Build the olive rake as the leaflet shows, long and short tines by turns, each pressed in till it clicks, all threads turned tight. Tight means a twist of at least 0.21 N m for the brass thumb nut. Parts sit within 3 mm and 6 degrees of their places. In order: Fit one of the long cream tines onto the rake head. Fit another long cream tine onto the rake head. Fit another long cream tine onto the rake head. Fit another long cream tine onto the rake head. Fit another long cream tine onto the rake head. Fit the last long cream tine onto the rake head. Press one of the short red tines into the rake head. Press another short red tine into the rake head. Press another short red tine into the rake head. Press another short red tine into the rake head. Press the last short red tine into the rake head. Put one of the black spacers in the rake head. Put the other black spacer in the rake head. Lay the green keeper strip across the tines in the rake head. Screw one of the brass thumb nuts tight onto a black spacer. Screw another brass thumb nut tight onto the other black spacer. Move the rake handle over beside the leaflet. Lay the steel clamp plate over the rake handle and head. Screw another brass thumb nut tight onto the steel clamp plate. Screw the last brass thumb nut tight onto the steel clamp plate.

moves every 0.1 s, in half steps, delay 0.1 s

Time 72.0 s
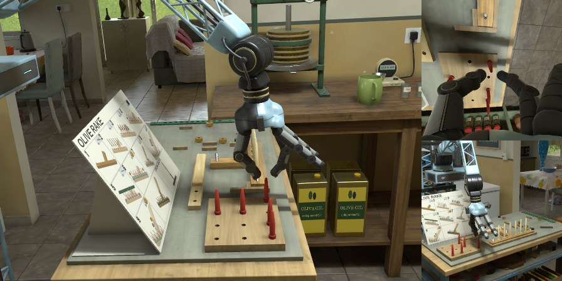C520 R525615501510600500600490497022t500476676i530622659m500521678r470624658e432479538

R500522500r500501499
R500542500
R502548499
R500540500
R498520501
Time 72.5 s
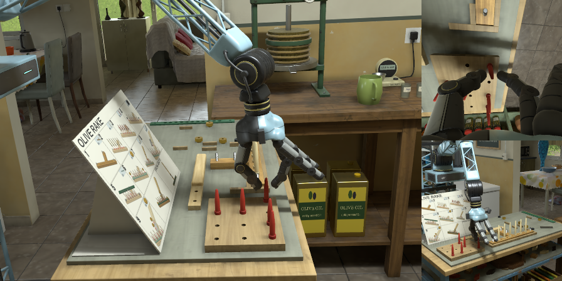C520 R526624501509600500600491497021t500477676i530622659m500521678r470623658e434485537

hold
Rr500502498
R500500500t500502500i500502498m500497500
Rt500505500m500494500
Rt500505500r500502498
Rt500505500m500494500r500502498
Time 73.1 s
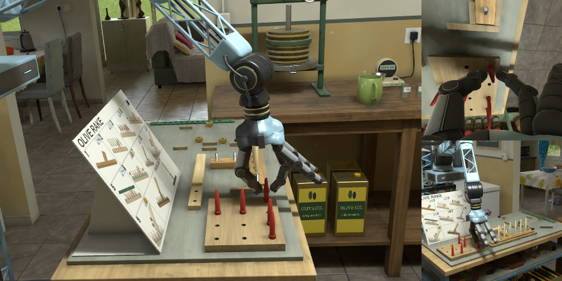C520 R526625501510600500600490497013t500480676i530621660m500517679r470623659e434485537

Rt500505500m500494500
Rt500505500m500494500
Rt500506498m500490496r500502498
Rt500518492i500499500m500472485r500499501
Rt500528484i500496503m500457471r500495504
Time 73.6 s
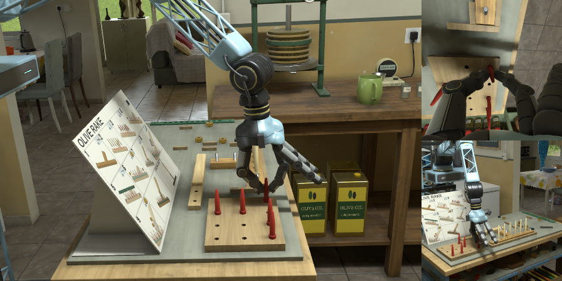C520 R526625501510600500600490497006t500484676i530621661m500513679r470621660e434485537

Rt500532481i500493506m500454467r500492506
Rt500532482i500494504m500453468r500491507
Ri500496503r500492506
Ri500496503r500492505
Ri500494504r500494504
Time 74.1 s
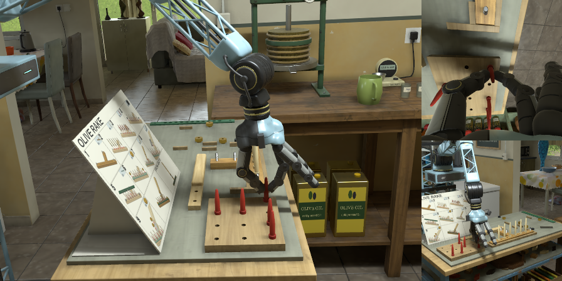C520 R526625501510600500600490497004t500485675i530611668m500512678r470610669e434485537

Ri500497502r500495503
R500494500r500494504
R500472500i500499501r500495503
R499448506
R497428525
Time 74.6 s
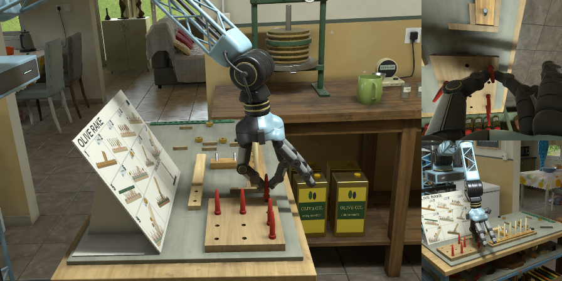C520 R526620501510600500599490497004t500485675i530607671m500512678r470602673e433481538

R497418551i500501499r500499500
R497424574e482440558
R497438589i500501499r500499500
R496446595i500497501r500497501
R495444596i500496502r500496502
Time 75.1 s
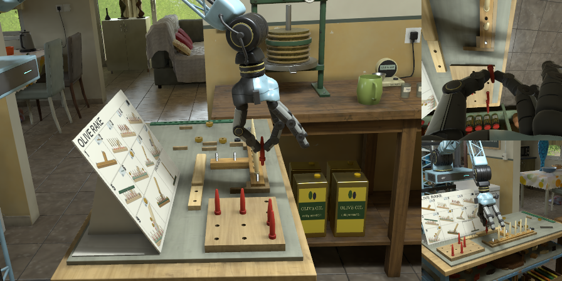C520 R525601521510599500599490498004t500485675i530606671m500512678r470600674e427466552

R495444596i500495503r500496502
R495450593i500494503r500496502
R495484581
R499524562
R502562534i500497501
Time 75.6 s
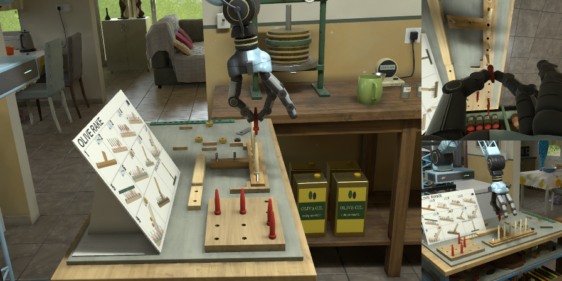C520 R523594544510600499599490497004t500485675i530598675m500512678r470595676e424459565

R502578512i500497501
R499570498
R499548498
R500524500
hold
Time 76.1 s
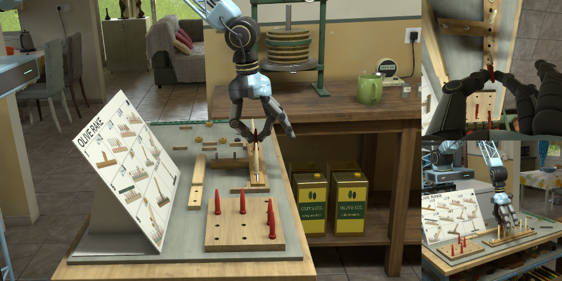C520 R524609545509600500600491498004t500485675i530595676m500512678r470595676e429467565

hold
hold
R500522500
R500542500
R500548500
R500538500
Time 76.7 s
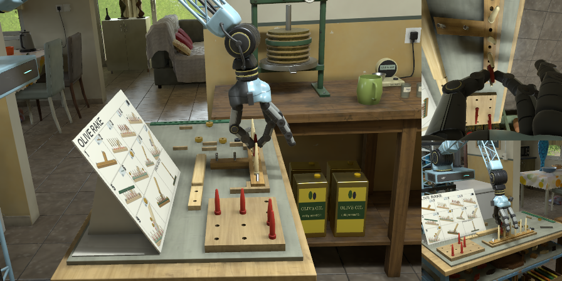C520 R524615545509600500600491498004t500485675i530595676m500512678r470595676e431471564

R498530501
R500522500
R499522498
R499526498
R500528500
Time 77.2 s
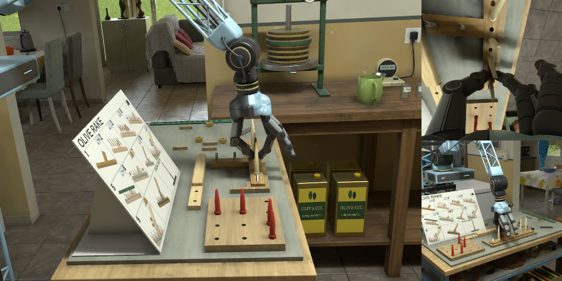C520 R523623545509600500600491498004t500485675i530595676m500512678r470595676e434476564

R500524500
R500522500
hold
hold
R501510502t500524488i500499500m500462478
R501504502t500508497m500486495
